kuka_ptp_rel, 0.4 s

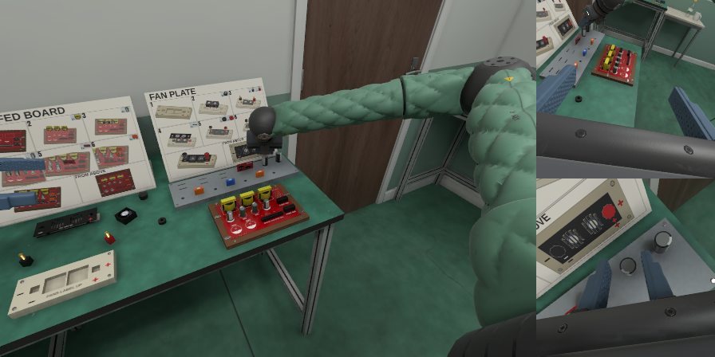R joints 104 56 -116 108 -128 69 90, 857 -385 80, 56 -28 -78, -44 -90 0, 36. L joints 44 58 -31 124 123 -54 143, 634 161 280, 6 -96 -27, -100 -7 4, 110. Torso joints 611. Base. Camera 140 -39 545, 72 -36 -59, -45 -90 0

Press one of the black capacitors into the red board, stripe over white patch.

R: PTP_REL {A1 -0.15, A2 0.21, A3 -0.06, A4 0.00, A5 -0.58, A6 -0.48, A7 -0.35}
